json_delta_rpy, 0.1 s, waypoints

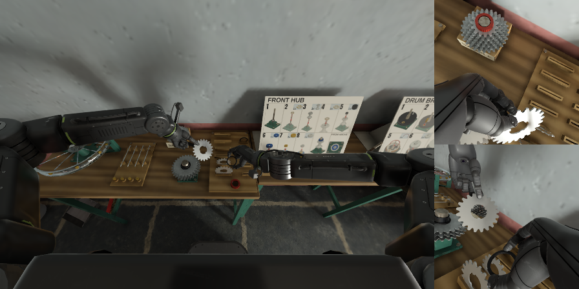R 437 -59 975, 6 47 -88, 88 38 27, 24, tips 13 14 104, 13 64 105, 6 37 56, -9 35 50, -18 34 45. L 495 86 1012, -9 -80 -59, -47 -49 73, 0, tips 12 -34 104, 20 -44 105, 4 -44 105, -9 -35 47, -18 -35 43. Base. Head 0 52. Camera 130 0 1475, 61 0 -79, 0 -100 0

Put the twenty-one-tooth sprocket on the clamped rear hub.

{"right": {"position": {"x": -25.8, "y": 26.1, "z": -3.9}, "rotation": {"roll": 9.2, "pitch": 10.3, "yaw": -9.2}, "grip": 0.12, "thumb": {"thumb_x": -0.6, "thumb_y": 5.2, "thumb_z": -1.0}, "index": {"index_x": 0.5, "index_y": -6.0, "index_z": -0.7}, "middle": {"middle_x": 0.0, "middle_y": 0.0, "middle_z": 0.1}, "ring": {"ring_x": -0.2, "ring_y": 0.2, "ring_z": -0.2}, "little": {"little_x": 0.3, "little_y": 0.0, "little_z": 0.0}}, "left": {"position": {"x": -16.0, "y": 26.7, "z": -0.3}, "rotation": {"roll": -10.4, "pitch": 6.5, "yaw": 11.0}, "grip": 0.01, "thumb": {"thumb_x": 2.4, "thumb_y": -13.6, "thumb_z": -6.1}, "index": {"index_x": -1.8, "index_y": 7.8, "index_z": -3.1}, "middle": {"middle_x": 0.0, "middle_y": 6.6, "middle_z": -3.3}, "ring": {"ring_x": 0.3, "ring_y": 0.3, "ring_z": -0.1}, "little": {"little_x": 0.6, "little_y": 0.9, "little_z": 0.2}}, "base": {"forward": 0.1, "left": 0.5, "turn_left": 0.0}, "head": {"pan": 0.7, "tilt": -0.1}}
